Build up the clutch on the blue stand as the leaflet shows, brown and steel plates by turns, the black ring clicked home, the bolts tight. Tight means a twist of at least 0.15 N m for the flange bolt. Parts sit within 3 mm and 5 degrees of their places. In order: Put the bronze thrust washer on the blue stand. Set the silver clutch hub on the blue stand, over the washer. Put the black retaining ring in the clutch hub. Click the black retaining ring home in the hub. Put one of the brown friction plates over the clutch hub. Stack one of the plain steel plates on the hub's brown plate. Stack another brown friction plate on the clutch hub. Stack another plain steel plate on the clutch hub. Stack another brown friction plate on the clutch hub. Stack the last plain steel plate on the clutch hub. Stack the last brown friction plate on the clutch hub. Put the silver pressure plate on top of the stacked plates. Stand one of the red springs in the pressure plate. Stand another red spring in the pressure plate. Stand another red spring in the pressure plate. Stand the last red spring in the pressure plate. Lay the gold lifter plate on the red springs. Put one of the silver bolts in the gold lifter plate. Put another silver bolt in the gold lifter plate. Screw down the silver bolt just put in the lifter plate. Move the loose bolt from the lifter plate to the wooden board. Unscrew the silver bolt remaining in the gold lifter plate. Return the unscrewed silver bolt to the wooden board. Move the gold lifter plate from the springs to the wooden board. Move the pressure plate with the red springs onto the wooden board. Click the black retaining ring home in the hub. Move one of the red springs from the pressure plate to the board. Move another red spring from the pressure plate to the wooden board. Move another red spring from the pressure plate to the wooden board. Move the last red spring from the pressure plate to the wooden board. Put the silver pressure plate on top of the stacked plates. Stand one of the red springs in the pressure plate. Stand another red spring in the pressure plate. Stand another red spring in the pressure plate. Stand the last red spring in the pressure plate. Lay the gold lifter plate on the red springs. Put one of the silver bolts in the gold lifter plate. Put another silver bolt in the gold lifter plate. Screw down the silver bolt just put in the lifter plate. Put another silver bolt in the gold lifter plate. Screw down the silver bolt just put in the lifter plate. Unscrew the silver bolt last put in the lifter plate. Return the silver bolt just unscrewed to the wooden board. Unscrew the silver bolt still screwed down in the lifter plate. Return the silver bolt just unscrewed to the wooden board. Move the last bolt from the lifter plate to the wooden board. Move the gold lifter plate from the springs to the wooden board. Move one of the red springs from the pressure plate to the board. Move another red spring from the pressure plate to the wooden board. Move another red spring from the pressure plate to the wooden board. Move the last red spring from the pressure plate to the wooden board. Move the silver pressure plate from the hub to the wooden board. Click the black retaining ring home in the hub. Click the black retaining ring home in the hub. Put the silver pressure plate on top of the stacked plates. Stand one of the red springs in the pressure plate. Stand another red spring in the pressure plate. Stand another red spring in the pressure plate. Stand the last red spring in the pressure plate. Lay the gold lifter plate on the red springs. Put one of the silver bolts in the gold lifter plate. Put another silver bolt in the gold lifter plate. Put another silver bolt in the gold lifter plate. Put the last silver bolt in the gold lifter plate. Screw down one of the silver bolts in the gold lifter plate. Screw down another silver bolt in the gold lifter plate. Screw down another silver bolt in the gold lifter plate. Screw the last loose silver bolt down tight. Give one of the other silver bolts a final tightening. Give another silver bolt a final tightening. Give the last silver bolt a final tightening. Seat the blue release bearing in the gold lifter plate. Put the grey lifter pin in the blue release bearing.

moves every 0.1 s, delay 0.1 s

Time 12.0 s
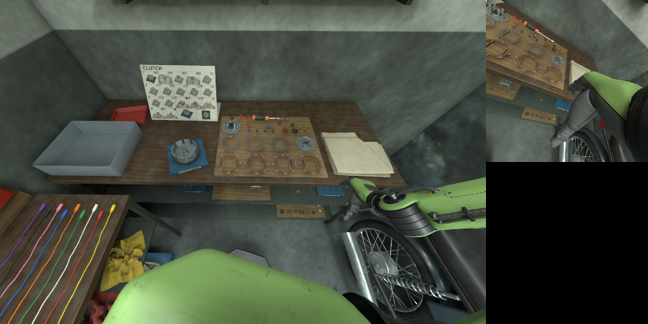C556 R589631300500600500528500596096t515488623i521606624m504606625r487607622e615518262 E516556

hold
B500500503
B499500510
B498500520
B497500530
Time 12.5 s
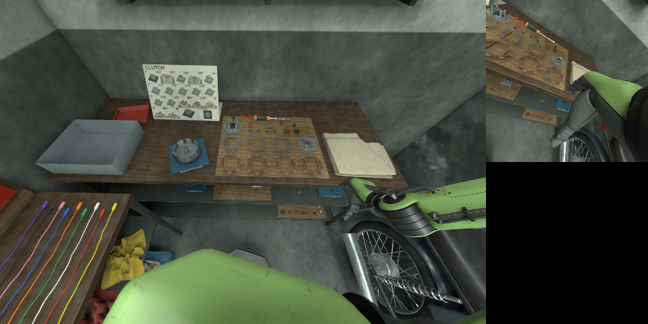C556 R589631300500600500528500596096t515488623i521606624m504606625r487607622e615518261 E516556

R499500501 B496500539
B494500547
B493500555
R499499500 B493500562
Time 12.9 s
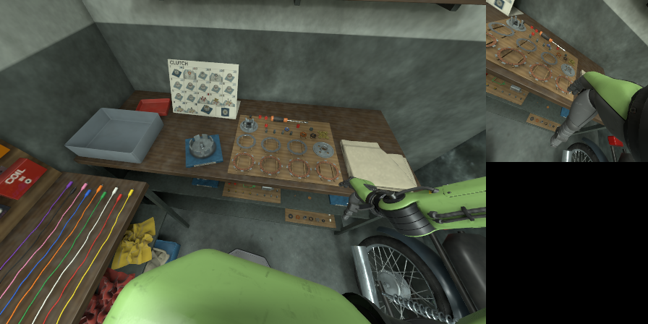C556 R589631300500600500528500596096t515488623i521606624m504606625r487607622e615518260 E516556

B493500568
B492499573
R499500501 B491499577
B491499579
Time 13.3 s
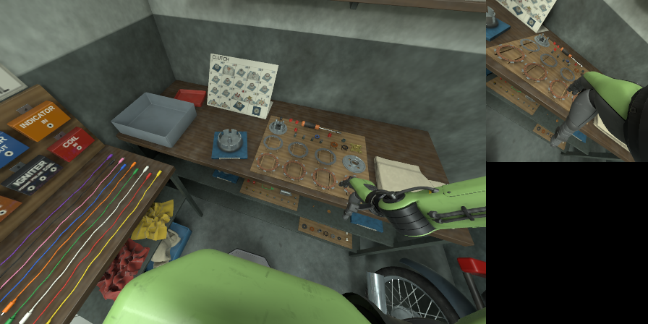C556 R589631300500600500528500596096t515488623i521606624m504606625r487607622e615518259 E516556

B491499581
B491499581
B491499580
B492499578
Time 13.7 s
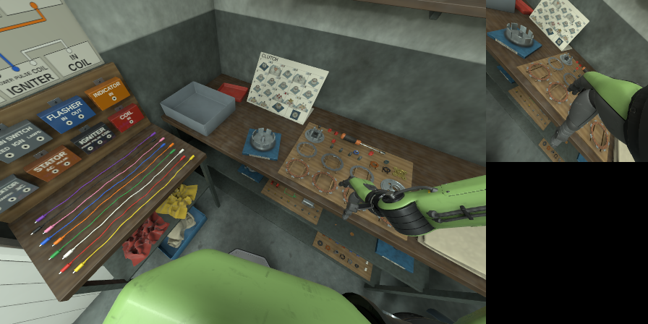C556 R589631300500600500528500596096t515488623i521606624m504606625r487607622e615518260 E516556

B492499574
B492499569
B493499564
B494499558
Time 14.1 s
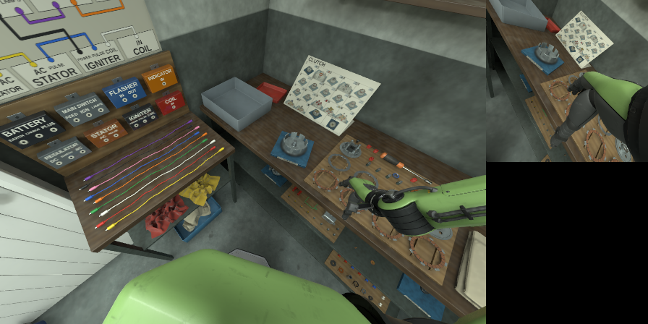C556 R589631300500600500528500596096t515488623i521606624m504606625r487607622e615518260 E516556

B494500550
R501500500 B495500541
B496500533
B498500524
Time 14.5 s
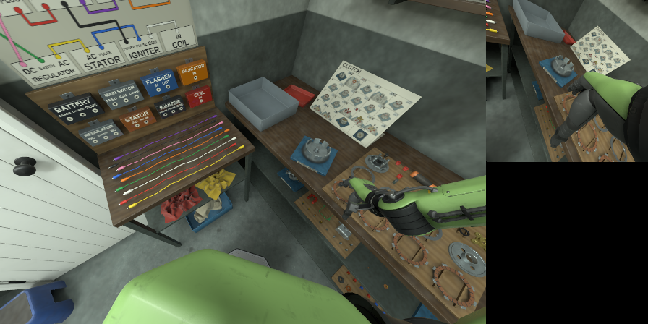C556 R589631300500600500528500596096t515488623i521606624m504606625r487607622e615518261 E516556

R500500499 B499500515
R501500499 B501500506
B509500503
B521500506
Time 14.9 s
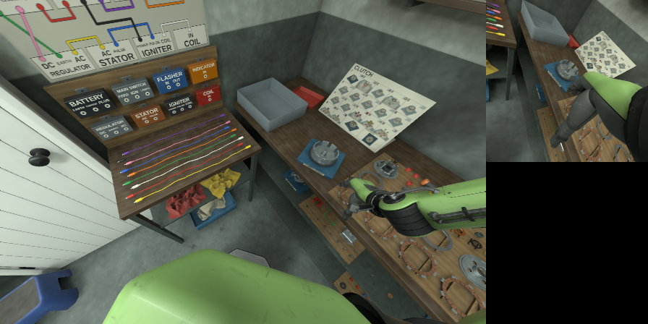C556 R589631300500600500528500596096t515488623i521606624m504606625r487607622e615518262 E516556

B534500512
B545501517
B554501520
B560501520
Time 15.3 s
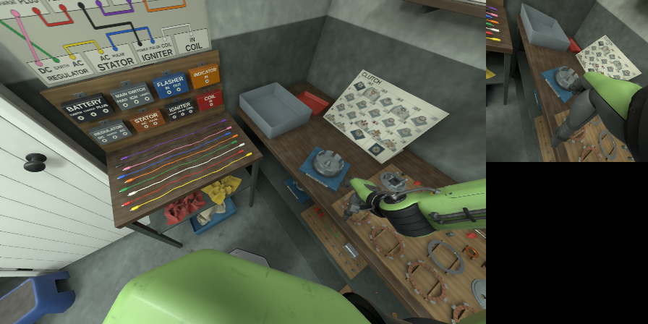C556 R589630300500600500528500596096t515488623i521606624m504606625r487607622e614518258 E516556

R499500501 B562501521
B562501522
B559501520
B553501518
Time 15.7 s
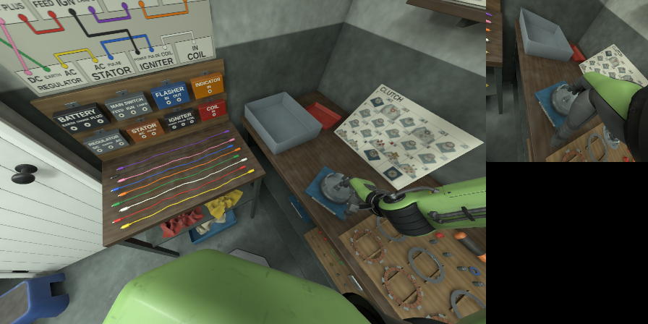C556 R589631300500600500528500596096t515488623i521606624m504606625r487607622e614518258 E516556

B544501515
R499499497 B533500511
B521500506
hold
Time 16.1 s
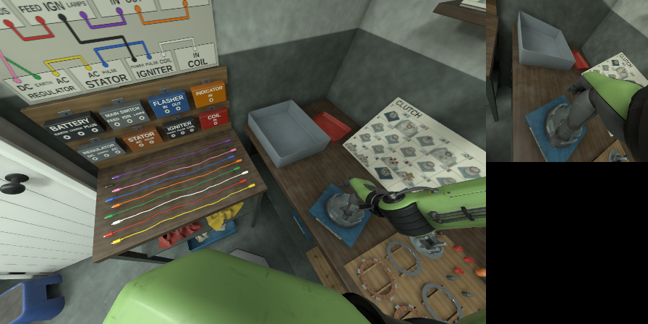C556 R589631299500600500528501596096t515488623i521606624m504606625r487607622e614518260 E516556

hold
hold
R500499499
hold
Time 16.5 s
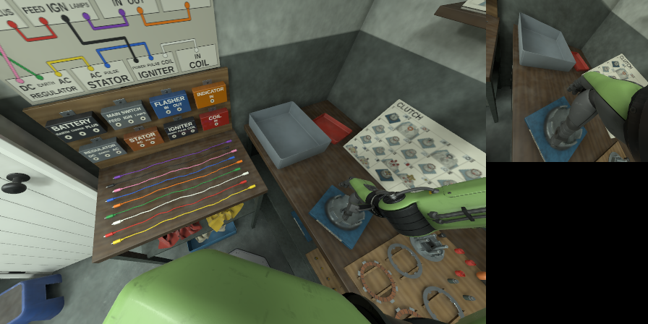C555 R589631300500600500528500596096t515488623i521606624m504606625r487607622e615518263 E516556

hold
hold
hold
E498500
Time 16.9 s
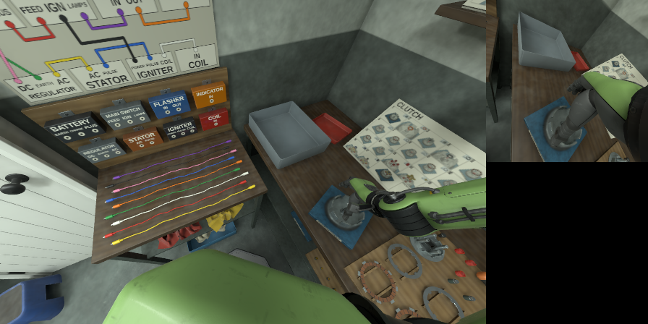C556 R589631300500600500528500596096t515488623i521606624m504606625r487607622e615518262 E516556

E484499
E458498
E426497
E395496
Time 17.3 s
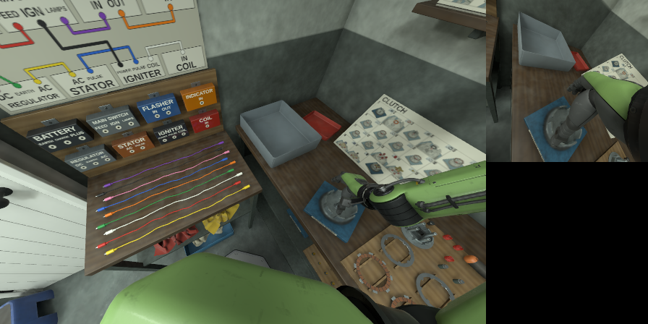C555 R582631308500600500518500598096t515488623i521606624m504606625r487607622e611518272 E510555

E370495
E352494
E343493
E344493
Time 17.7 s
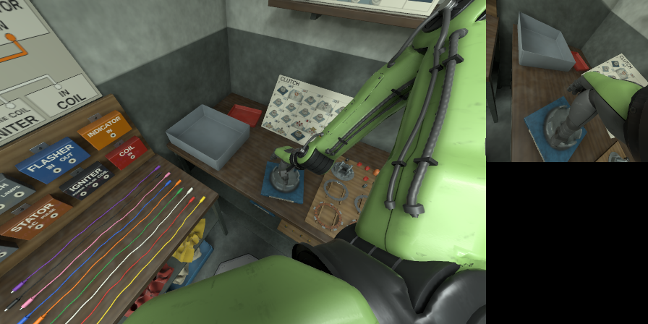C554 R529631337500600500463500593096t515488623i521606624m504606625r487607622e573519323 E478554

E356493
E376494
E404496
E437498
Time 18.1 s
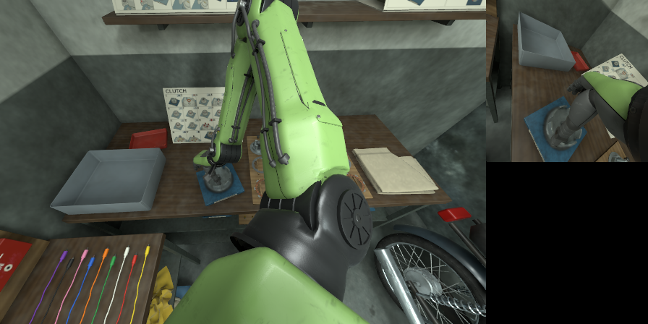C552 R463632332500600500416500555096t515488623i521606624m504606625r487607622e507519346 E443552

hold
hold
hold
hold
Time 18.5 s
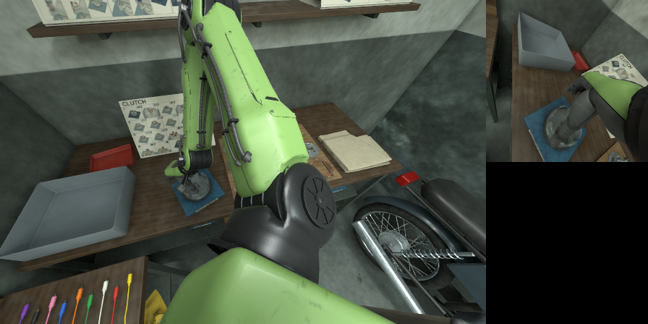C552 R447632324500600500409500541096t515488623i521606624m504606625r487607622e489519345 E434552

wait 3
Rm500498500
Ri498500500m500481499r500489501
Ri496500500m500456485r500458494
Ri495500500m502444462r502436467
Rm502458456r503448447
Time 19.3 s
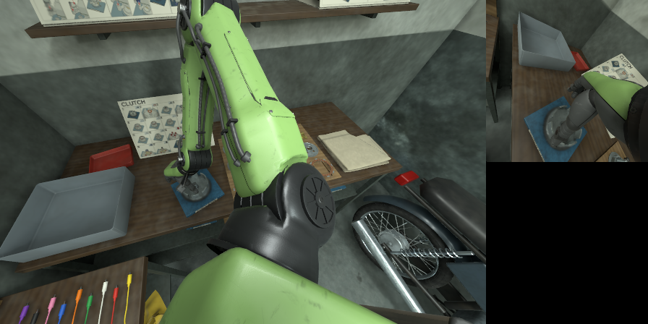C552 R447632324500600500409500541092t515488623i519606624m504585623r487591622e488519345 E434552

Ri498500500m502482468r502477457
Rr501496478
Rm500499494r500499493
Rt500501500i500499500m500500496r500500495
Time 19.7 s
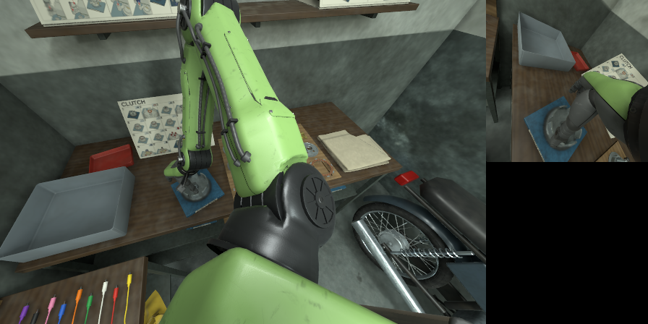C552 R447632324500600500409500541072t515488623i516605624m506544579r490540571e488519345 E434552

R499502507500501501500t500509501i500491501
R498504518500502501500t500513501i500488501m500500498r500501498
R498507531499503502500t500515501i500485501
R498510542499504503500t500513500i500486500
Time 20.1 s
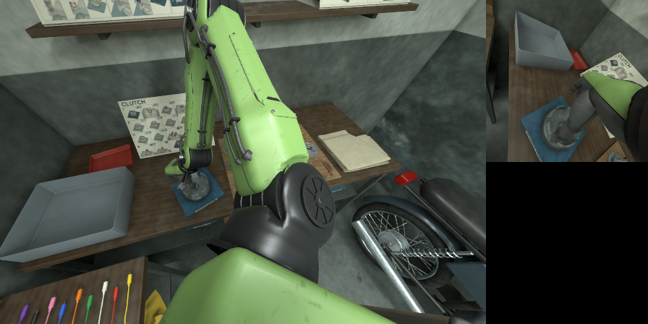C552 R447633328499600500409499542060t515496624i516597625m506544575r490540567e492521347 E434552

R499510548499504503500t500513500i500487500
R500510550499505503500t500503500i500498500
R503509550499505502500t500514499i500488499m500500499r500500498
R506508550499505502500t500503500i500496500m501500500r501500500
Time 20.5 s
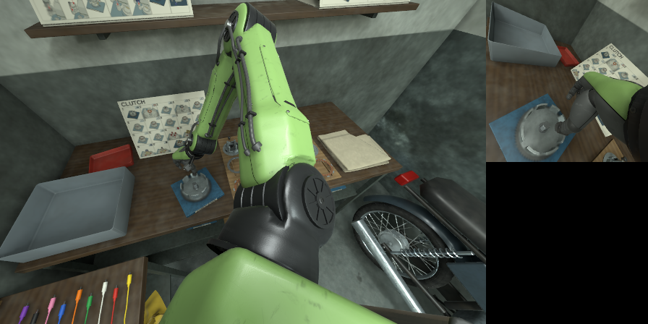C552 R446637347495600498412496548037t515510624i516582625m506544574r490540566e508529352 E434552

R510507551499505502500t500503500r500500501
R514507550500505501500t500506500i500492500r500500501
R517507548500506501500t501521497i502479496m500500497r500500497
R520507546499506500500t500505500i500495500m499500500r500500499
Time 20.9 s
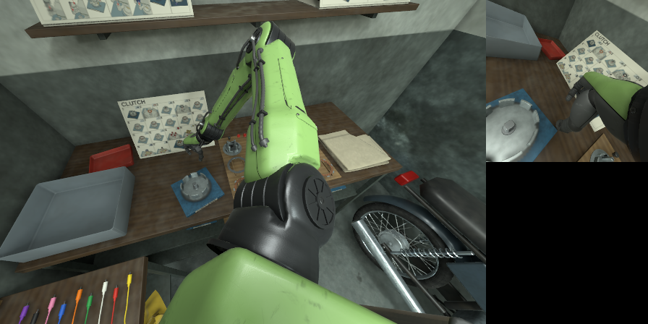C552 R450641369492600497416495554029t515516624i516576625m507544574r490540566e519536354 E434552

R524507545498505500500t500494501i499509501
R527505544498505500500r500500502
R529504543499506499500m500500501
R531503541498506498500t500498500
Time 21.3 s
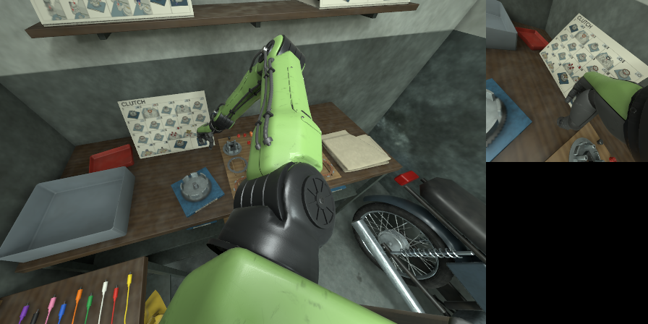C552 R460643389491599495421496561025t515519625i515575625m506544574r490540565e527542355 E434552

R534501538498506498500
R536500536498506498500
R539500534498506498500
R542500531498507498500
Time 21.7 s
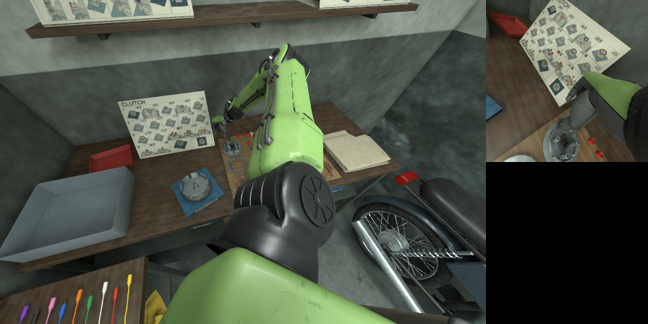C552 R475644406493599492426500567028t515517625i515577626m506543574r490540566e530546355 E434552

R544500527499507498500
R546501523499507498500
R547502519499507498500
R549503515499507498500
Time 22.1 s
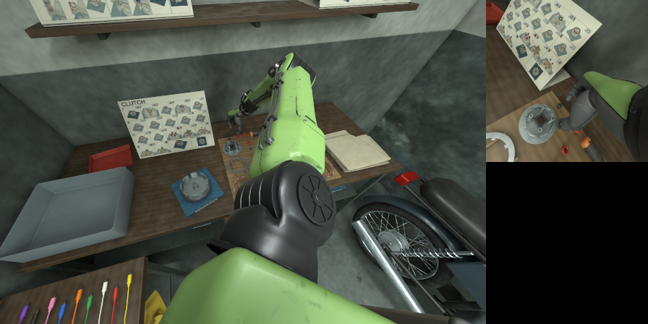C552 R494644418494599490433504575028t515517625i515577626m506544574r490540566e535550354 E434552

R550504512500507499500
R550504510500508499500
R550504508500508498500
R551503505500507498500
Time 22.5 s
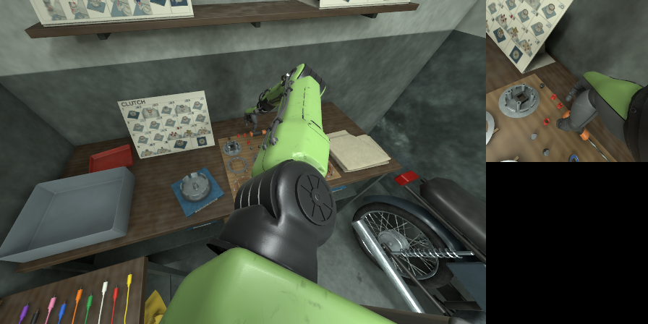C552 R516646424495599490442505582028t515517625i515577626m506544574r490540566e543555352 E434552

R551503503500507498500
R552502501501507499500
R552502500501508499500
R551503497501508499500
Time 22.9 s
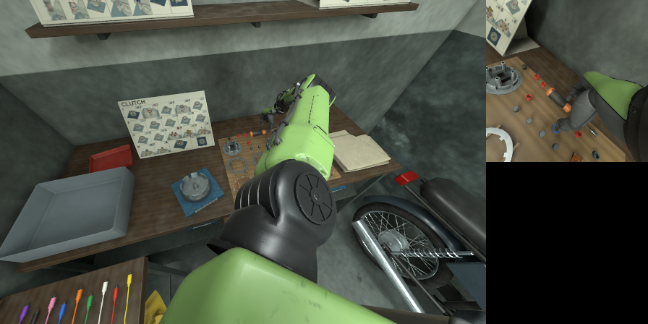C552 R538647425496599491452506587028t515517625i515577626m506544574r490540566e550560348 E434552

R548503496501507498500
R543502495501507498500
R534502495501506498500
R524502496501504499500
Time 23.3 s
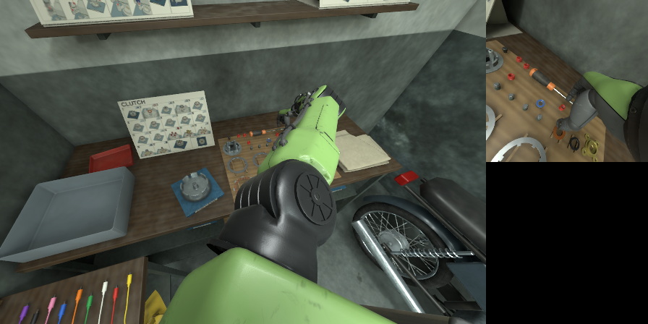C552 R559648424497600493462505592028t515517625i515577626m506543574r490540566e557565344 E434552

R515501497501503499500
R509500498
R505500499
hold
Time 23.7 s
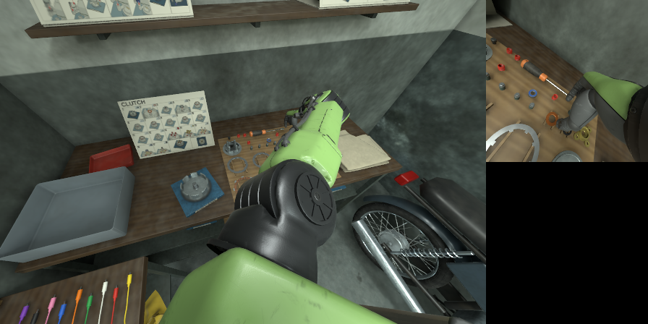C552 R567649423497600494466505594028t515517625i515577626m506544574r490540566e559567343 E434552

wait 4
R499499500
hold
hold
hold
R500503499e500503500
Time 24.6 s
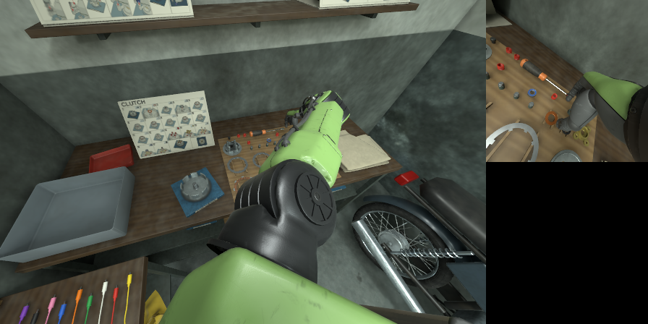C552 R568649423498600494466505594028t515517625i515577626m506543574r490540566e559567343 E434552

R500509499e500510500
R500518500e500517500
R500523501e500522500
R500525501e500523500
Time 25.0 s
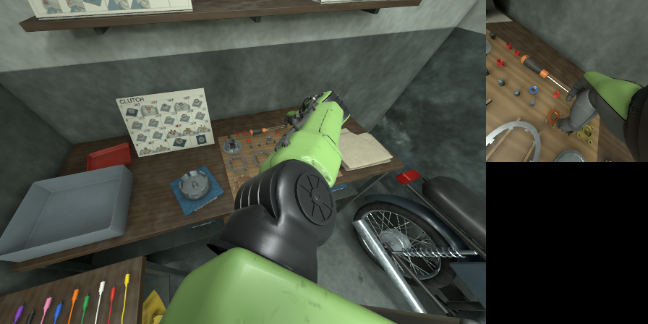C552 R568649423498600494466505594028t515517625i515577626m506544574r490540566e559566343 E434552

R500523500e500522500
R500518500e499520501
R500509500e499512501
hold
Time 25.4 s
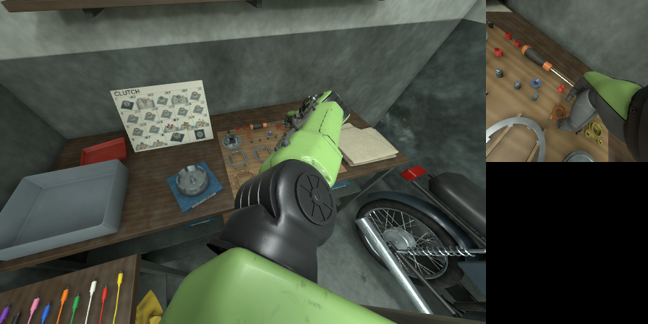C552 R568649423498600494466505594028t515517625i515577626m506544574r490540566e559566342 E434552

hold
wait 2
R500500500
hold
hold
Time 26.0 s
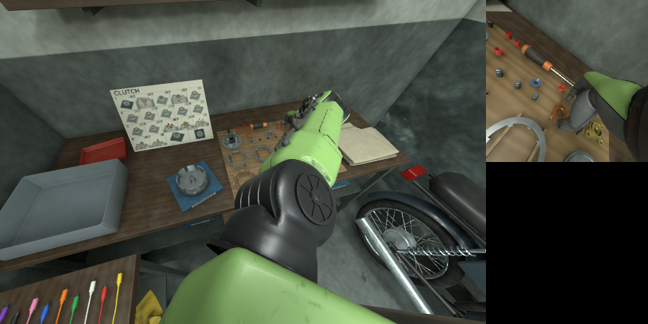C552 R568649423498600494466505594028t515517625i515577626m506543574r490540566e559567342 E434552

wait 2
R500507500501502499500
R500513500503504498500
R500515500504505499500
R499512500503504499500
